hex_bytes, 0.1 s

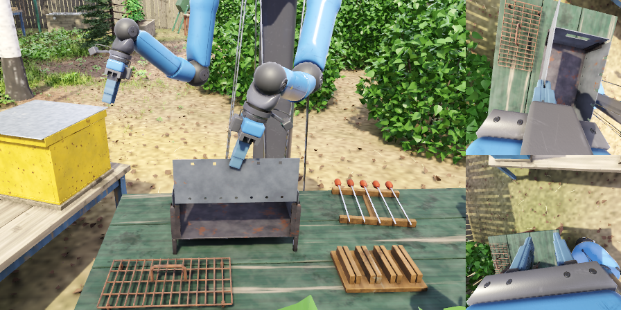R -396 347 1253, -29 92 -26, -9 25 96, 40. L 10 412 912, -35 94 -2, -5 0 100, 2. Base. Camera 687, 0 40 92, 100 -1 0

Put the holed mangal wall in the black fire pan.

80080080080080080092D7EF80482A800800800FFF800800800
